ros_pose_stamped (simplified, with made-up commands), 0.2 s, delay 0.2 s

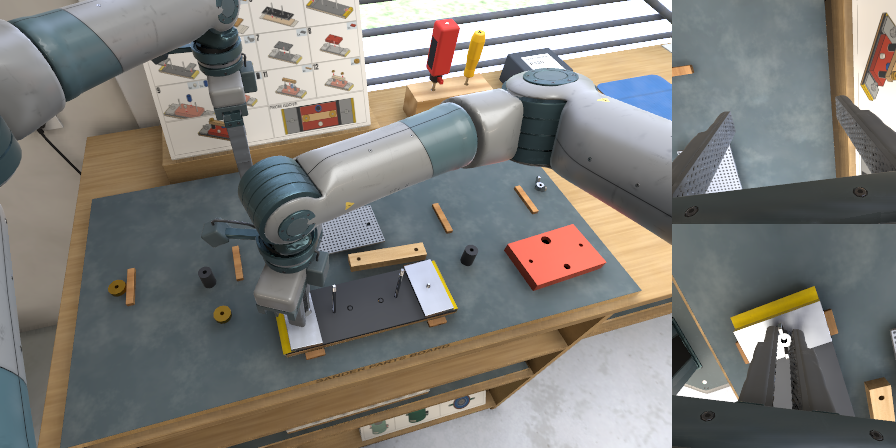R 436 106 62, 0 0 -100, 87 -49 0, 13. L 736 141 135, 0 0 -100, 100 0 0, 105. Base. Camera 161 124 632, 59 -16 -79, -26 -96 0
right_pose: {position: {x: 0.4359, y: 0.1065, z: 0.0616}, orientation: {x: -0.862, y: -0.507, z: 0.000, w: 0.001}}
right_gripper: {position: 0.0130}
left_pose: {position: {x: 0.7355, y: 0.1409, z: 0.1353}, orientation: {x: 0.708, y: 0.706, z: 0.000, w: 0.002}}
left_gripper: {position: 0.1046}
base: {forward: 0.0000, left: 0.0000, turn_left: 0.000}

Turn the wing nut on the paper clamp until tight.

right_pose: {position: {x: 0.4356, y: 0.1065, z: 0.0607}, orientation: {x: -0.998, y: -0.069, z: 0.001, w: 0.000}}
right_gripper: {position: 0.0460}
left_pose: {position: {x: 0.7354, y: 0.1406, z: 0.1353}, orientation: {x: 0.708, y: 0.706, z: 0.000, w: 0.001}}
base: {forward: 0.0000, left: 0.0001, turn_left: 0.000}
